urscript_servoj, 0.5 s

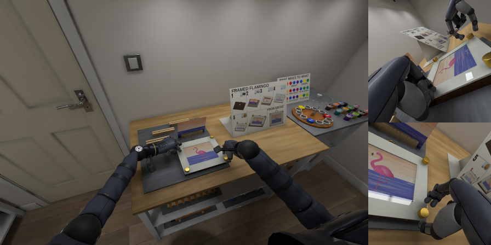R joints -4 39 -4 121 17 -79 40, 458 -345 55, 1 0 -100, 95 -32 1, 36, tips 15 21 124, 24 72 125, 6 72 125, -10 40 65, -21 39 59. L joints 37 2 -40 55 97 -48 -82, 573 -129 38, 13 -59 -79, -16 78 -61, 0, tips 21 -44 80, 17 -47 124, 6 -43 75, -10 -40 66, -22 -39 60. Torso joints 728. Base. Camera 127 -23 647, 72 -21 -66, -28 -96 0
servoj([-0.0646, 0.6847, -0.0777, 2.1059, 0.2906, -1.3704, 0.7023]) # right
rq_move(160) # right
set_thumb([0.015, 0.021, 0.124]) # right
set_index([0.024, 0.072, 0.125]) # right
set_middle([0.006, 0.072, 0.125]) # right
set_ring([-0.010, 0.040, 0.065]) # right
set_little([-0.021, 0.039, 0.059]) # right
servoj([0.6445, 0.0289, -0.6971, 0.9682, 1.6940, -0.8304, -1.4347]) # left
rq_move(255) # left
set_thumb([0.021, -0.044, 0.080]) # left
set_index([0.017, -0.047, 0.124]) # left
set_middle([0.006, -0.043, 0.075]) # left
set_ring([-0.010, -0.040, 0.066]) # left
set_little([-0.022, -0.039, 0.060]) # left
set_torso([0.728])
set_base([0.000, 0.000, 0.0000])

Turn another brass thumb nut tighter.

servoj([-0.0099, 0.8267, -0.1320, 2.1132, 0.6460, -1.2239, 0.3420]) # right
rq_move(159) # right
set_thumb([0.015, 0.022, 0.124]) # right
set_ring([-0.010, 0.040, 0.066]) # right
set_little([-0.021, 0.039, 0.060]) # right
servoj([0.6458, 0.0163, -0.6967, 0.9173, 1.6935, -0.8344, -1.4667]) # left
set_index([0.020, -0.034, 0.119]) # left
set_middle([0.006, -0.043, 0.074]) # left
set_ring([-0.010, -0.040, 0.067]) # left
set_little([-0.022, -0.039, 0.061]) # left
set_torso([0.727])
set_base([0.000, 0.000, 0.0006])
